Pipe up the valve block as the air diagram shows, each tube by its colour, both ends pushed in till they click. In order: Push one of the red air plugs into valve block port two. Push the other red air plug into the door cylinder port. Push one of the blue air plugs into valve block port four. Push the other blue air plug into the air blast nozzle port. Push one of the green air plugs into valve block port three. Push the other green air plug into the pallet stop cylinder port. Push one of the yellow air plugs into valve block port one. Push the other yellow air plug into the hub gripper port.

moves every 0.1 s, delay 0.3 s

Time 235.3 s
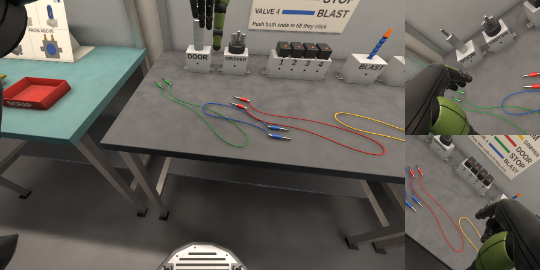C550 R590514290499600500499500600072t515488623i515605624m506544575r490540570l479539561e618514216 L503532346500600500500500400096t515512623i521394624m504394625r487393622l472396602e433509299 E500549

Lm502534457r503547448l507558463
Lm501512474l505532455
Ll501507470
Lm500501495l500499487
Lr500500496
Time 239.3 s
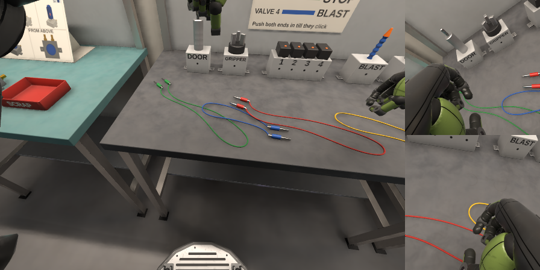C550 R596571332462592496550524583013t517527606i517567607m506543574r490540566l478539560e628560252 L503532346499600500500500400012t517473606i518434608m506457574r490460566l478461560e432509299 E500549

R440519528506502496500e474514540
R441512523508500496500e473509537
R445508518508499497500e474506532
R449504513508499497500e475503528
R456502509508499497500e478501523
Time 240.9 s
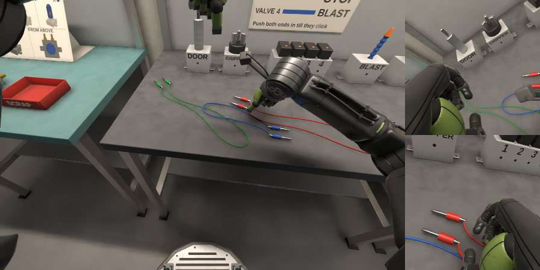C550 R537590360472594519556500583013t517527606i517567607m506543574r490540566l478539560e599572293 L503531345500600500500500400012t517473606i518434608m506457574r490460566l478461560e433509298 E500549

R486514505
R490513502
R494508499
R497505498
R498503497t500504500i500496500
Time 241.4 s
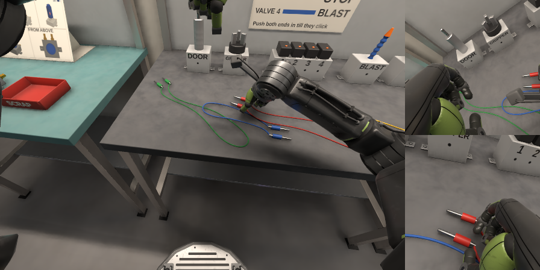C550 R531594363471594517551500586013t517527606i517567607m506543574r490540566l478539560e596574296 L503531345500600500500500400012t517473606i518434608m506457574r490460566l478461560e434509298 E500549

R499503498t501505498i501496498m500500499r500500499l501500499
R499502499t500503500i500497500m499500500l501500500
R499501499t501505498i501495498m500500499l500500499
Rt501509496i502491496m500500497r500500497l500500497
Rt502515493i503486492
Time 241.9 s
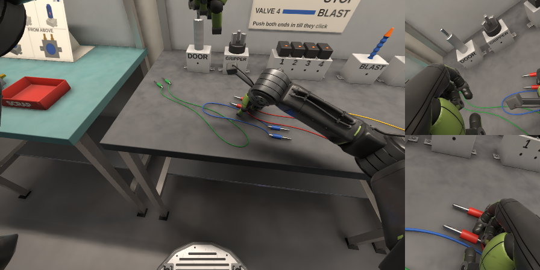C550 R529598363471594518551500586009t517530606i518564607m506543574r490540566l479539560e595576296 L503531345500600500500500400012t517473606i518434608m506457574r490460566l478461560e433509298 E500549

Rt501515493i502486493m500500497r500500497
Rt501510496i501491497m500500497r500500497l501501497
Rt501506498i498494499m500500497
Rt501509496i496492497m500500497r500500497
Rt502512495i500488495m500500497r500500497l500500498
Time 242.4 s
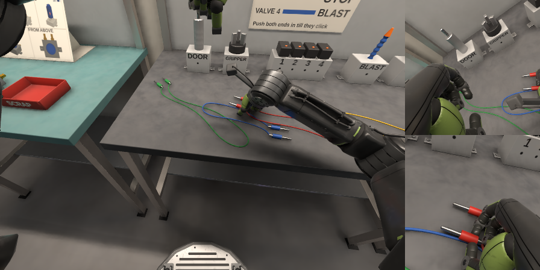C550 R529598363471594518551500586000t518536604i522558604m506543571r490540563l479539556e595576295 L503531345500600500500500400012t517473606i518434608m506457574r490460566l478461560e433509298 E500549

Rt502514493i503486493m500500497l500500498
Rt502516491i503484492m500500497r499501498l500501498
R499496499t502518490i503483491m500501498
R499489499m500501498r500501499l500501499
R502477500499503501500t502516491i502485492r500501499l500501499
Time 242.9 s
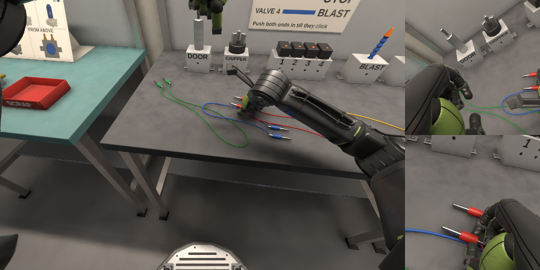C550 R529598363471594518551500586000t518536605i518558606m506544566r491540559l479540553e595576296 L503531345500600500500500400012t517473606i518434608m506457574r490460566l478461560e433509299 E500549

R506466501497507503500t502512494i501489494m500501498r500501498
R513467502495511504500t502508496i500492496l500501499e496481508
R520475504493514505500r500501499e499483505
R528485506492516506500t502509496r500502500
R533493507493517507500m500500501
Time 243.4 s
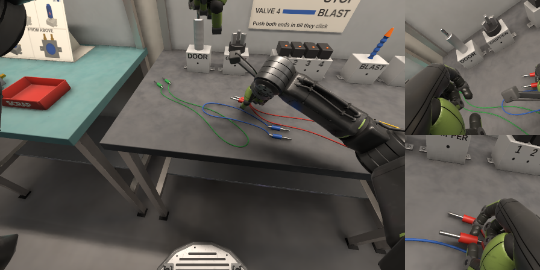C550 R531590363469594517555503583000t516536605i520558607m506545562r490541557l478542551e594572297 L503531345500600500500500400012t517473606i518434608m506457574r490460566l478461560e433509298 E500549

R533498507493517507500
R530500506494517507500
R521499504495514506500
R513499502497511505500e503495499
R505498501499506503500e504492499
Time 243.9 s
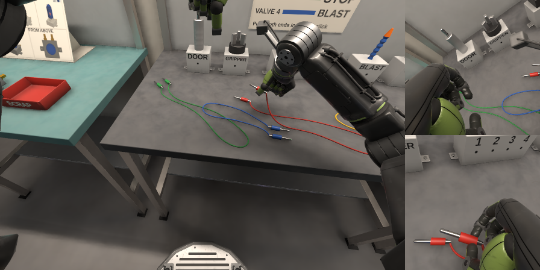C550 R547583367462591514577523560002t517535606i519558607m506545562r490543556l478542550e596568297 L503532345500600500500500400012t517473606i518434608m506457574r490460566l478461560e433509298 E500549

Re502495500
hold
hold
hold
R500499499500500500500 B505502497
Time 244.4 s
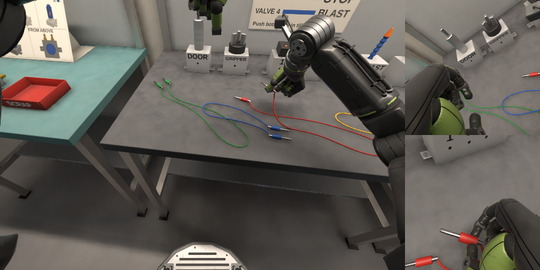C550 R552583368458589516582530548002t517535606i519558607m506545562r490543556l478542550e597566296 L503532345500600500500500400012t517473606i518434608m506457574r490460566l478461560e433509298 E500549

B516507489
B529513480
B540518473
B546520470
B547521469
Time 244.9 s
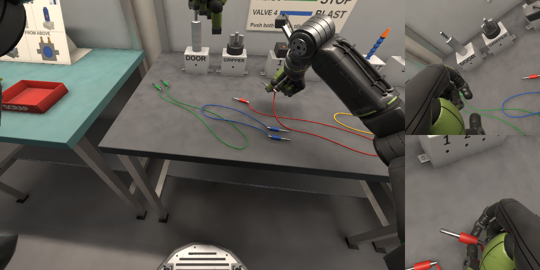C550 R552582369458589516582530548002t517535606i519558607m506545562r490543556l478542550e597566298 L503531346499600501500501400012t517473606i518434608m506457574r490460566l478461560e433509298 E500549

B542518473
B532514479
B518508487
hold
R500496495
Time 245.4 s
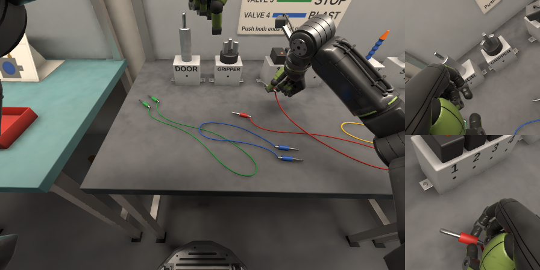C550 R552583368459590515583530548002t517535606i519558607m506545562r490543556l478542550e598565294 L503532345500600499500499400012t517473606i518434608m506457574r490460566l478461560e434509295 E500549

hold
hold
hold
hold
hold
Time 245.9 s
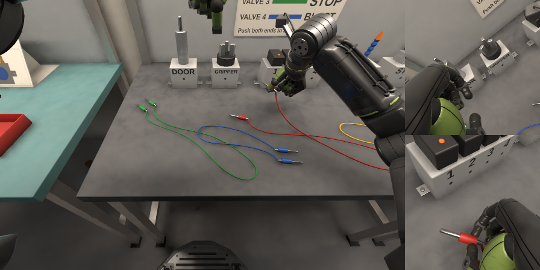C550 R552582368458589516582530548002t517535606i519558607m506545563r490543556l478542550e597565297 L503531345499600500500500400012t517473606i518434608m506457574r490460566l478461560e433509299 E500549

hold
hold
hold
R503499499499503501500
R508499498498506503500
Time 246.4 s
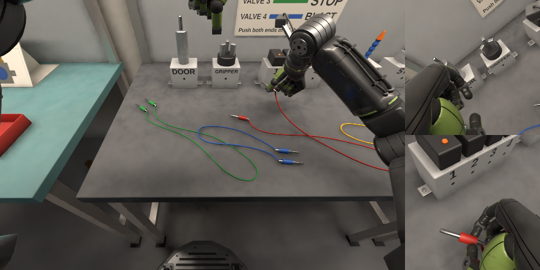C550 R552583368458590516582530548002t517535606i519558607m506545563r490543556l478542550e597565296 L503531345500600500500500400012t517473606i518434608m506457574r490460566l478461560e433509298 E500549

R518498495498510505500e512493492
R526498494497512507500e517491488
R533498496497514507500t502511495i501491496
R536499499497514508500t502510496i501492497
R533502504498513508500
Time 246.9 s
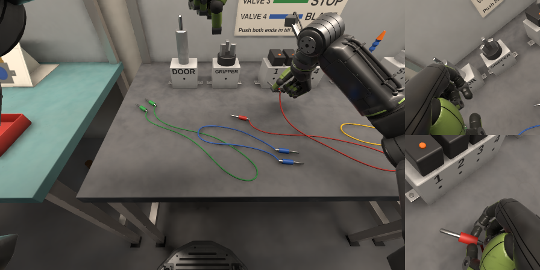C550 R558582367455588518585536538002t517535606i519558607m506545563r490543556l478542550e600564295 L503532345500600500500500400012t517473606i518434608m506457574r490460566l478461560e433509298 E500549

R526505509498514507500i502492496
R516508512499514507500
R508510513500513507500
R503508509500511506500
R500505505500508504500
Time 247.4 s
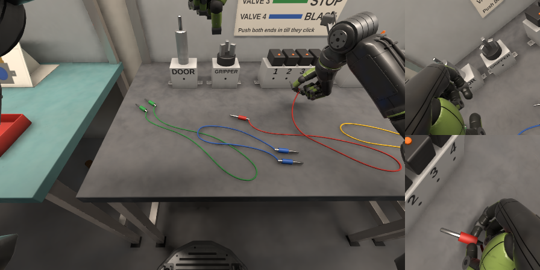C550 R574584371448581526586550513001t517535606i519558608m506545563r490543556l478542550e605564290 L503532345499600500500500400012t517473606i518434608m506457574r490460566l478461560e433509298 E500549

R499502502500504502500
hold
hold
hold
hold
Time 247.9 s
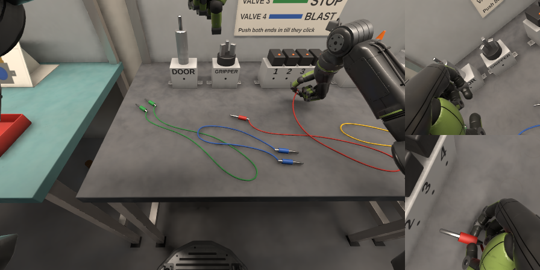C550 R575588375446577533582557501001t517535606i519558608m506545563r490543556l478542550e603566291 L503531345500600500500500400012t517473606i518434608m506457574r490460566l478461560e433509298 E500549

R499498499
hold
hold
R499498498
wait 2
R499498500500501500500
R499498502499501500500
R498499504498502500500
R497499505497502500500
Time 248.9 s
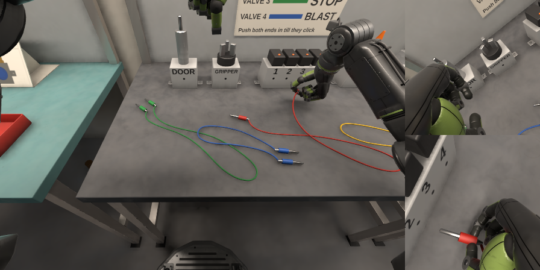C550 R575587375446577533582557501001t517535606i519558608m506545563r490543556l478542550e604566291 L503532345500600500500500400012t517473606i518434608m506457574r490460566l478461560e433509298 E500549

R497499505498502500500
R497498504498502500500
R497498504498502500500
R497498505497502500500
R498499505497502499500
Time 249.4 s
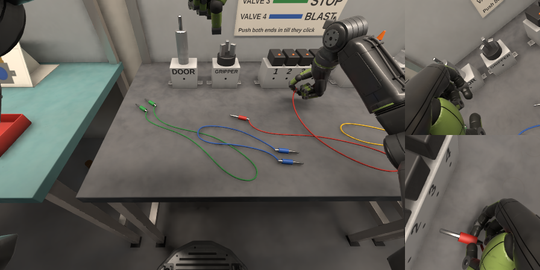C550 R575587378447578532582557495001t517535606i519558608m506545563r490543556l478542550e600564295 L503532345500600500500500400012t517473606i518434608m506457574r490460566l478461560e433509298 E500549

R497498505498502499500
R498499504498502500500
R498498504
R499498504
R499499504
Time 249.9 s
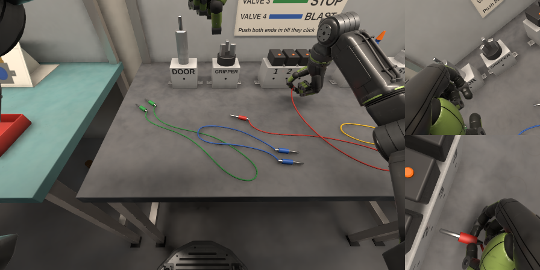C550 R574587380448580530582557490001t517535606i519558608m506545563r490543556l478542550e596563298 L503532345500600500500500400012t517473606i518434608m506457574r490460566l478461560e433509298 E500549

R498499504
R499498504
R499498503
Rt501509496i501491495
hold
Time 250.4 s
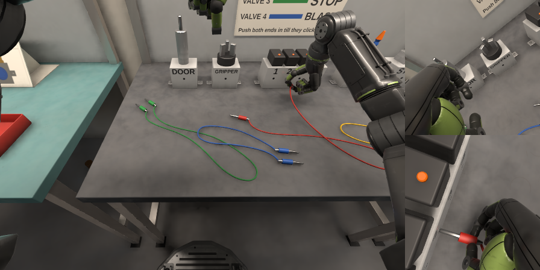C550 R574587383448580530582557489001t517535606i519558608m506545563r490543556l478542550e593561300 L503531345500600500500500400012t517473606i518434608m506457574r490460566l478461560e433509298 E500549

hold
R499499503
R499499507
R499498509
R499498509
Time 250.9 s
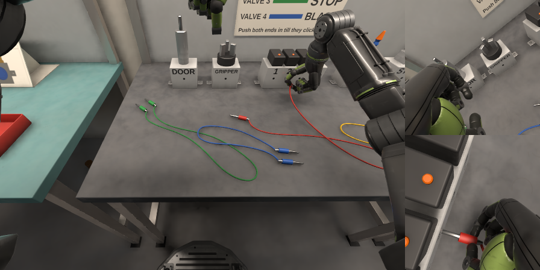C550 R574587384448580530582557489001t516535606i519558608m506545563r490543556l478542550e592561301 L503531345500600500500500400012t517473606i518434608m506457574r490460566l478461560e433509298 E500549

R498499508t503511495i501489494
R499499507t503513493i501487492
R499499507t504515492i503486491
R499499508t505516491i500485490
R498498509t507518490i498483488
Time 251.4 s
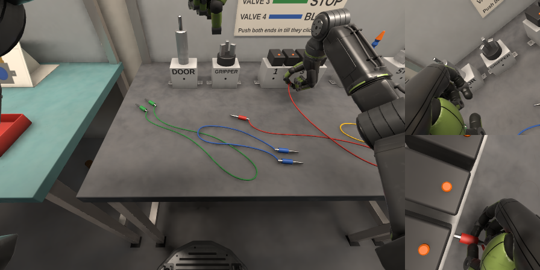C550 R574587389448580530581557489001t515536606i519558608m506545563r490543556l478542550e587558304 L503531345500600500500500400012t517473606i518434608m506457574r490460566l478461560e433509299 E500549

R498499508t508518490
R499499508i503482488
R499500508
hold
hold
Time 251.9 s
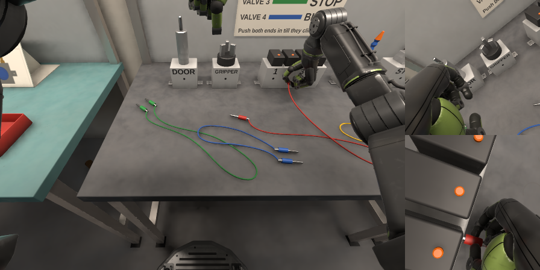C550 R574587392448580530582557489000t512537605i519558607m506545563r490543556l478542550e584556307 L503531346500600500500500400012t517473606i518434608m506457574r490460566l478461560e434509299 E500549

R499499502
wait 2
R499499499t507514493i502486491 L494501498499502499500
R499499497t503505498i501495497 L487504496498504497500
R499499497t500499500i500501500 L477508493496506496500
Rt499497500i499503500 L467512489494508495500
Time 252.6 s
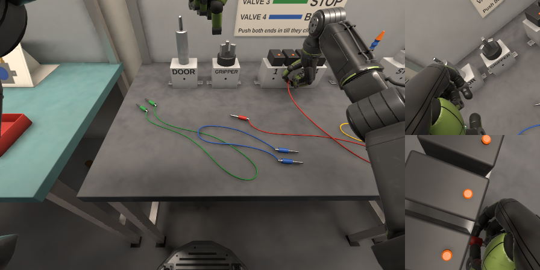C550 R574587393448580530582557489000t513537605i519558607m506545563r490543556l478542550e582555307 L503531345500600500500500400012t517473606i518434608m506457574r490460566l478461560e434509299 E500549

Rt499495500i499505500 L459515486493508494500
R500497497t502492501i499508500m500499505r500498503l500498504 L454516485493509495500
R504490494t504493501i499507500m500498507r500499503l500499503 L453517484493509495500e450525488
R508484491500499500500t504497501i499503500m500498507r500498506l501498506 L453518484493509496500e452525484
R505483483500495498500i499500500m500500506l500499502 L453518484493509496500e456526481
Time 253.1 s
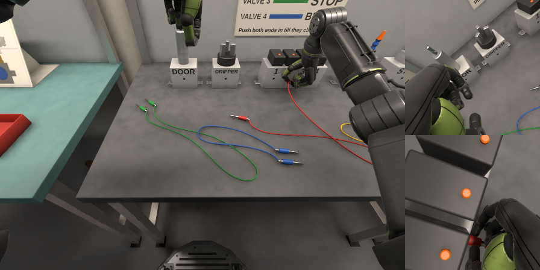C550 R574587392448580530582557489005t512533605i519561608m506545563r490543556l478542550e583556306 L490537341507599492488492401012t517473606i518434608m506457574r490460566l478461560e415517298 E500549

R499484475501490496500m500500505l500500502e524503487 L453518485493509496500e460527479
R493486469501487494500t501500500r500500502l500500502 L453518485492510497500e464525477
R487488466501484494500r500500502 L453517485492510497500
R483493471502483494500e519503487 L453518485492510497500
R481497477502483493500r500500502l500500502e515498489 L454518485492510497500
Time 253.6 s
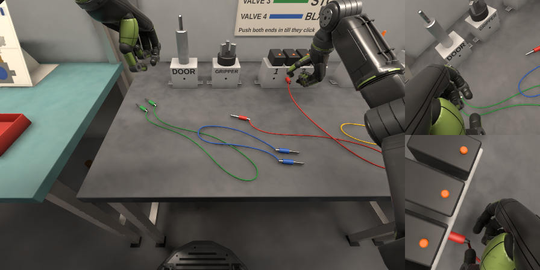C550 R576581385449582527584554496013t516527606i517567608m506543572r490541562l478540556e591556302 L465547332512597478471482406012t517473606i518434608m506457574r490460566l478461560e390531289 E500549

R479499481502483493500 L458516487492510498500
R479500483502483494500 L464514489492510498500
R480500484503484495500l501499501 L475509492493508499500
R481500484504484495500 L485505494495506499500
R481499483504483494500 L494501497
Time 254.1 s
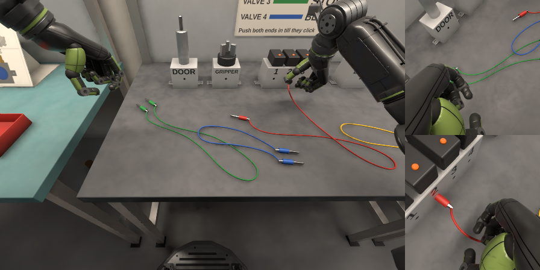C550 R567578371454587516588542524013t517527606i517567608m506543574r490541565l478540559e601557295 L441557324512592462453471417012t517473606i518434608m506457574r490460566l478461560e376542275 E500549

R481499483504483495500
R480500484505484495500 L501499499500500501500
R480500484505484495500
R480499484505484496500
R481499484506484496500
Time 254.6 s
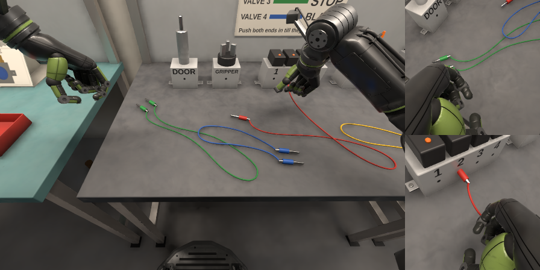C550 R556579361461592508578529555013t517527606i517567608m506543574r490541566l479539560e605560292 L433559322510588454445466424012t517473606i518434608m506457574r490460566l478461560e374545273 E500549

R481500483506484497500e506501494
R480502483506484497500e505500495
R481505484506484497500 L500499499
R483508486506484497500
R487510489507484498500
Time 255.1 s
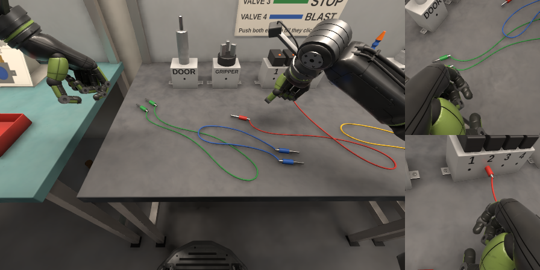C550 R546580353466594508563517576013t517527606i517567608m506543574r490541566l479539560e607561290 L433560322509588454445466424012t517473606i518434608m506457574r490460566l478461560e374545273 E500549

R491511492507484499500
R496509495506487499500e507512489
R499506497504491499500
R501502499502495500500
hold
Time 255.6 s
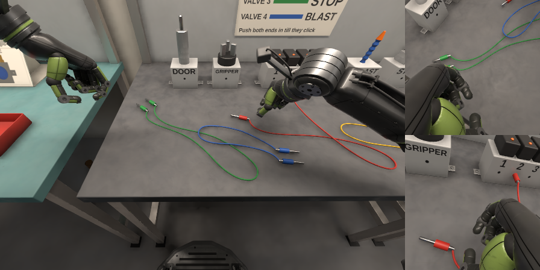C550 R538584347468594509538504593013t517527606i517567608m506543574r490541566l479539560e610564286 L433559322509588454445466424012t517473606i518434608m506457574r490460566l478461560e374544273 E500549

hold
R500499499
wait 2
R501500499 L501498499
L502498499
R501500500
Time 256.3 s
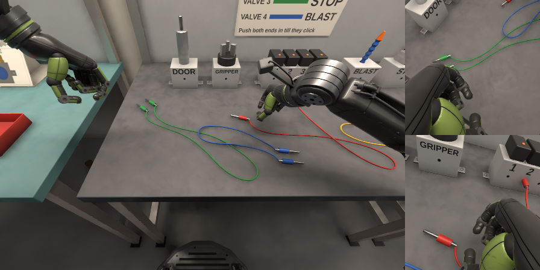C550 R538586346467594510529500596013t517527606i517567608m506543574r490541566l479539560e612566284 L433560322509588454445466424012t517473606i518434608m506457574r490460566l478461560e374545273 E500549

R501499500
hold
hold
R491507501500502500500
R483515504501504500500
R481519505 L500500499
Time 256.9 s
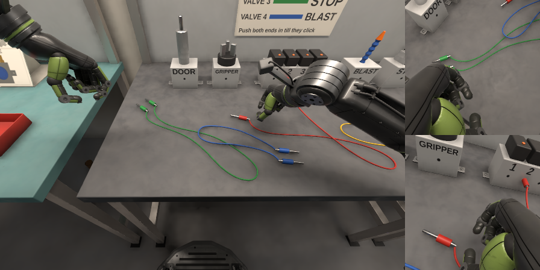C550 R538587347467594510529500596013t517527606i517567608m506543574r490541566l479539560e612566283 L434559322509588454445466424012t517473606i518434608m506457574r490460566l478461560e374544273 E500549

R485519504500501500500
R490516502
R496511500t500504500i500496500
R499507499t501505498i501495498m500500499l500500499
R500504499t500503500i500497500m500500501l500501500
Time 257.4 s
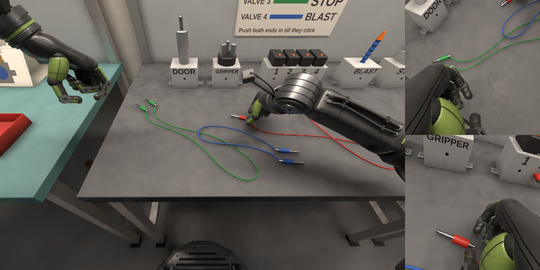C550 R531594349468594511533500594013t517527606i517567608m506543574r490541566l479539560e606571288 L434560322509588454445466424012t517473606i518434608m506457574r490460566l478461560e374544273 E500549

Rt501505498i501494498m500500499r500500499l500500499
Rt500500501i500500501m500500501r500500501l500500501
Rt500502499i501496499m500501499r500500499l500500499
Rt501508496i502491496m500500497r500500497l500500498
Rt501510496i502489495l501500497
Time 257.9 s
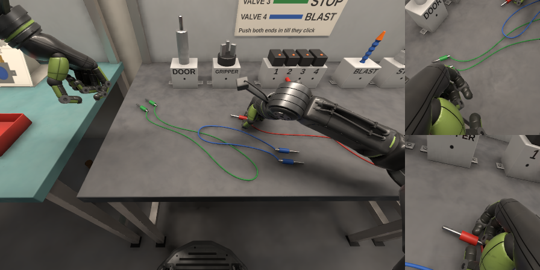C550 R530598349468594511533500594006t518532605i518562607m506543574r490541565l479539559e605573288 L434559322509588454445466424012t517473606i518434608m506457574r490460566l478461560e374544273 E500549

Rt501506498i501494498m500500497r500500497
R501499499t500507498i500493498m500500497r499500497l501501497
Rm500500497
Rt500508497i501492496m500500497r500500497l500500498
R501499499t501509496i502490495m500500497r500501497l500500498
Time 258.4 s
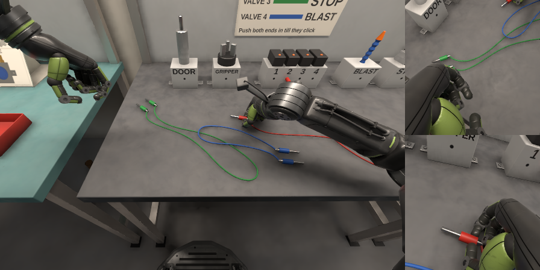C550 R530598349468594511533500594001t518535605i519558606m506543570r491541562l479539557e605573288 L434560322509588454445466424012t517473606i518434608m506457574r490460566l478461560e374544273 E500549

R501494499t501511494i502488493m500500497l500500498
R500486500500501500500t501511495i502489494m500500497r500501498l500501498
R497473500497504501500t501507496i502492496m500501498r500501498l500501498
R493465501494507503500t501507497m500501498e485480519
R487467504491511504500t501508496i502491496m500501499r499501499l500501499
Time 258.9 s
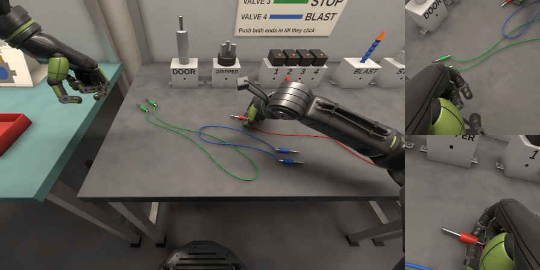C550 R530597349468594511533500594000t518535605i518558607m506543565r490541558l479540553e606573288 L434560322509588454445466424012t517473606i518434608m506457574r490460566l478461560e374544273 E500549

R481476506489513505500i501492496m500501499
R476488507489514506500t501509496i501491495
R474496509489515507500t501508497i501492496e468491521
R473499509490515508500t501509496i501491495e473487517
R473498508491515508500t502511495i502489494e476484514
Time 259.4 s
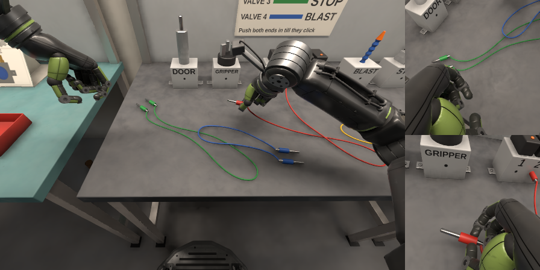C550 R525583351464593505547514587001t518535605i519558607m506545563r490542556l478541551e596565298 L434559322509588454445466424012t517473606i518434608m506457574r490460566l478461560e374544273 E500549

R473499508491514509500t502513493i502488493e474487513
R473499509491515509500t502515492i503486492e474493511
R474500509492515510500t502516491i503484490
R474499509493515510500t503518489i504483489
R473499509493514511500
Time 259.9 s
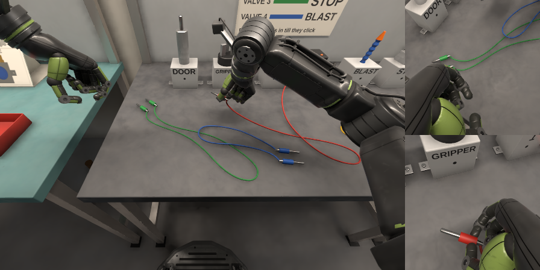C550 R509582355451587499564537567001t518535606i519558607m506545562r489542556l478542551e581559307 L434560322509588454445466424012t517473606i518434608m506457574r490460566l478461560e374544273 E500549

R473499508493514511500
R474499508494515511500e478502504
R474500509495515512500e482495504
R474499511496515512500e483495503
R475500513496515512500
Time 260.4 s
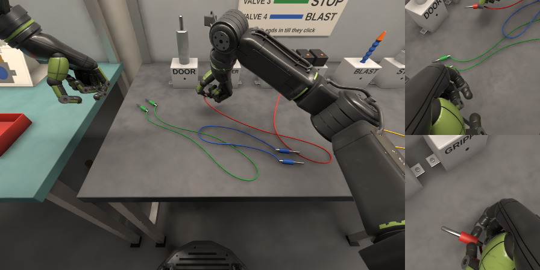C550 R494582360435576502570558541001t518536605i518558607m506545562r489542556l478542551e567560311 L434560322509588454445466424012t517473606i518434608m506457574r490460566l478461560e374544273 E500549

R477502516497515513500
R482505519498515513500
R489509518498515513500
R495511515499514512500
R499509510500512510500
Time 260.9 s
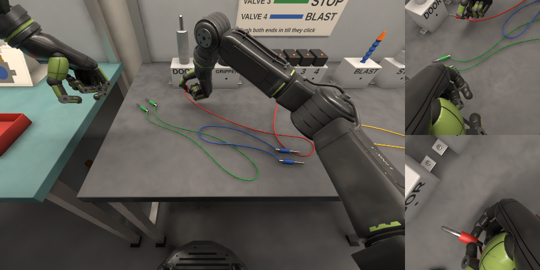C550 R479582368422561515563576516001t518536605i518558607m506545562r489542556l478542551e557559312 L434559322509588454445466424012t517473606i518434608m506457574r490460566l478461560e374544273 E500549

R501505506500508508500t501514493i503486492r500501499
R501502502500504504500t501511495i502489495m500500499l500501499
R501500500501502501500t501508496i502491496
Rt501509496
Rm500500501
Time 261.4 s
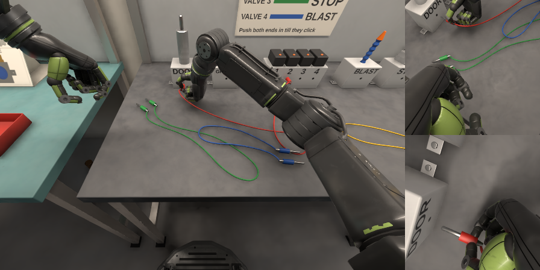C550 R475586376417545532548588501001t518536605i518558607m506545562r489543556l478542551e555566311 L434559322509588454445466424012t517473606i518434608m506457574r490460566l478461560e374544273 E500549

hold
hold
hold
R502498498
hold
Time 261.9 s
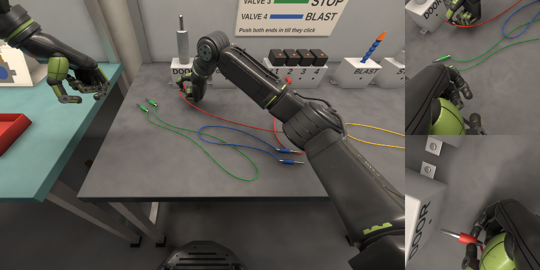C550 R475586376417544534547588501001t517535606i519558608m506545562r490543555l478543550e556567311 L434559322509588454445466424012t517473606i518434608m506457574r490460566l478461560e374544273 E500549

hold
hold
R501499501499500500500
R501500503497500500500
R502500504496501501500
R502500504495502500500
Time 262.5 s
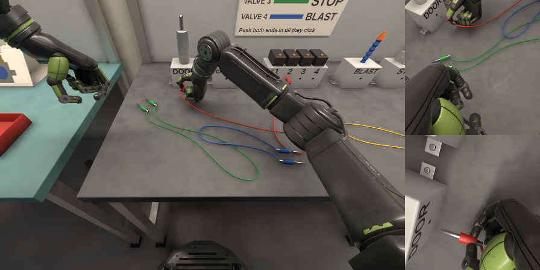C550 R475586376417544534547588501001t517535606i519558608m506545563r490543555l478543550e556567311 L434559322509588454445466424012t517473606i518434608m506457574r490460566l478461560e374544273 E500549

R502499504496501500500
R501498504497500500500
R501499504
R501499504
R501499504
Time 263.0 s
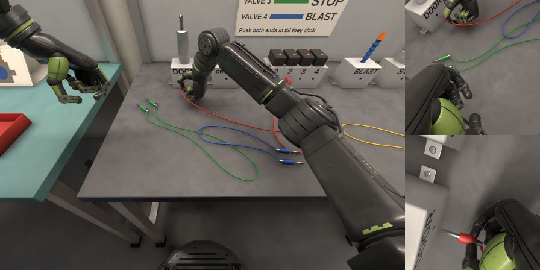C550 R476587379417547532547588493001t517535606i519558608m506545563r490543555l478543550e553565312 L434559322509588454445466424012t517473606i518434608m506457574r490460566l478461560e374544273 E500549

R501498504
R501498504
hold
R501499500
hold
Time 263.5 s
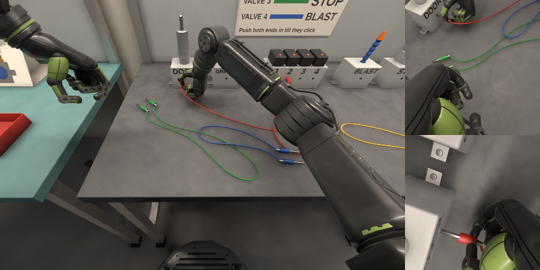C550 R475587382417547531547588493001t517535606i519558608m506545563r490543555l478543550e550563312 L434559322509588454445466424012t517473606i518434608m506457574r490460566l478461560e374544273 E500549

hold
R501499503
R501499507
R501499509
R501499509
R502499509t502511495i501489494l501499501
